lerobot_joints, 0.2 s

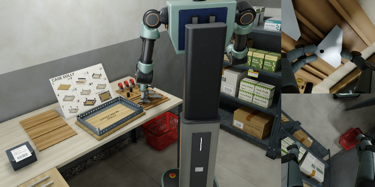R joints 20 10 90 10 -109 -90, 514 -300 221, 0 0 -100, 0 100 0, 126, tips 0 -75 146, 12 74 147, -12 74 147. L joints -7 10 84 10 -78 -15, 366 306 19, -1 0 -100, -97 25 1, 49, tips 0 35 132, 12 -31 131, -12 -30 131. Torso joints 917. Base. Camera -1214 288 895, 89 2 -46, 0 -100 -6
{"right_j1.pos": 19.8, "right_j2.pos": 10.3, "right_j3.pos": 89.6, "right_j4.pos": 10.3, "right_j5.pos": -109.3, "right_j6.pos": -90.1, "right_grip.pos": 100, "right_thumb_x.pos": 0.0, "right_thumb_y.pos": -74.9, "right_thumb_z.pos": 145.6, "right_index_x.pos": 11.5, "right_index_y.pos": 73.7, "right_index_z.pos": 146.7, "right_middle_x.pos": -11.5, "right_middle_y.pos": 73.7, "right_middle_z.pos": 146.7, "left_j1.pos": -6.6, "left_j2.pos": 10.1, "left_j3.pos": 84.3, "left_j4.pos": 10.0, "left_j5.pos": -78.1, "left_j6.pos": -15.3, "left_grip.pos": 39, "left_thumb_x.pos": 0.0, "left_thumb_y.pos": 35.3, "left_thumb_z.pos": 132.1, "left_index_x.pos": 11.5, "left_index_y.pos": -30.8, "left_index_z.pos": 130.9, "left_middle_x.pos": -11.5, "left_middle_y.pos": -30.1, "left_middle_z.pos": 130.6, "t1.pos": 917.2, "forward.pos": 0.0, "left.pos": 0.0, "turn_left.pos": 0.0}

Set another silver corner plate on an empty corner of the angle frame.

{"right_j1.pos": 19.6, "right_j2.pos": 10.3, "right_j3.pos": 89.8, "right_j4.pos": 10.3, "right_j5.pos": -109.4, "right_j6.pos": -90.0, "right_grip.pos": 100, "right_thumb_x.pos": 0.0, "right_thumb_y.pos": -74.9, "right_thumb_z.pos": 145.6, "right_index_x.pos": 11.5, "right_index_y.pos": 73.6, "right_index_z.pos": 146.8, "right_middle_x.pos": -11.5, "right_middle_y.pos": 73.6, "right_middle_z.pos": 146.8, "left_j1.pos": -7.9, "left_j2.pos": 11.1, "left_j3.pos": 89.8, "left_j4.pos": 10.9, "left_j5.pos": -82.0, "left_j6.pos": -14.1, "left_grip.pos": 27, "left_thumb_x.pos": 0.0, "left_thumb_y.pos": 31.7, "left_thumb_z.pos": 131.2, "left_index_x.pos": 11.5, "left_index_y.pos": -27.6, "left_index_z.pos": 130.0, "left_middle_x.pos": -11.5, "left_middle_y.pos": -27.5, "left_middle_z.pos": 129.8, "t1.pos": 917.4, "forward.pos": 0.0, "left.pos": -0.1, "turn_left.pos": 0.0}
